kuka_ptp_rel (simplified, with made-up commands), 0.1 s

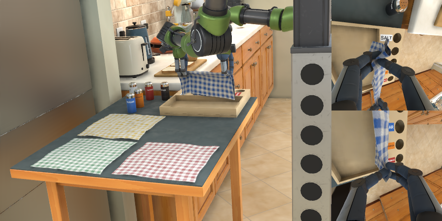R joints 11 -38 135 16 -99 82, 222 -275 139, 0 -41 -91, 0 -91 41, 0, tips 0 -3 141, 12 6 144, -12 8 143. L joints -48 15 78 51 -51 119, 405 -289 145, 1 -40 -92, -1 -92 40, 0, tips 0 -11 138, 12 -20 145, -12 -18 145. Torso joints 807. Base. Camera -188 1393 525, 37 -88 -29, -93 -36 -9

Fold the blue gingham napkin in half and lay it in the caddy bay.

R: PTP_REL {A1 -0.01, A2 0.00, A3 -0.17, A4 -0.01, A5 0.16, A6 -0.03}
L: PTP_REL {A1 0.08, A2 -0.11, A3 -0.01, A4 0.12, A5 0.01, A6 -0.19}
